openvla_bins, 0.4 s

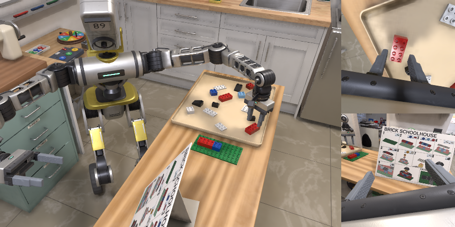R -335 158 780, 99 12 -3, -7 32 -95, 110. L 357 31 1203, -1 79 61, -60 -49 63, 44. Base. Camera 818, 1 -79 -61

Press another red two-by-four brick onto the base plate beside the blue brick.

128 128 128 128 128 128 255 127 142 138 128 128 128 101 128 128 128
